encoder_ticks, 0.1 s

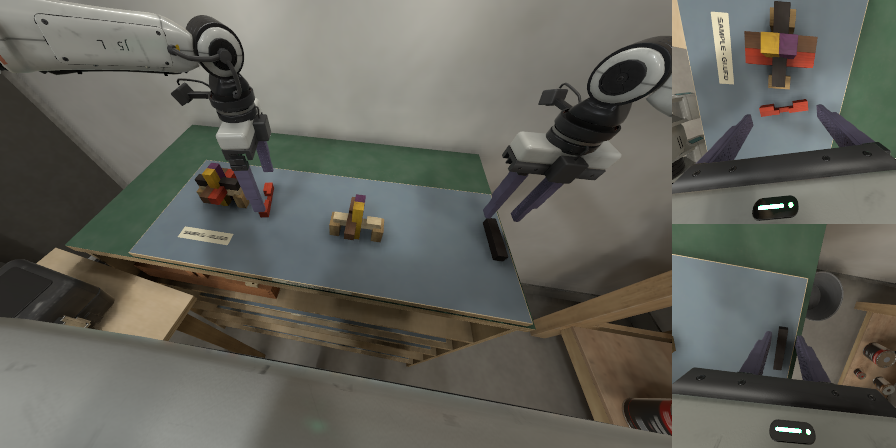R joints 102 51 -102 92 98 -88 41, 496 -291 72, 0 0 -100, -1 -100 0, 45. L joints 115 41 -119 94 -72 77 -34, 494 236 74, 0 0 -100, 98 19 0, 120. Torso joints 355. Base. Head 9 53. Camera 143 11 435, 59 9 -80, 15 -99 0
3212,2630,892,3100,3160,1049,2516,45,3356,2518,689,3114,1232,2927,1666,120,355,0,0,2048,2149,2653

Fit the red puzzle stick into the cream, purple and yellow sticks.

3211,2627,892,3096,3160,1049,2520,45,3343,2516,685,3115,1223,2913,1670,120,355,0,0,2048,2149,2653
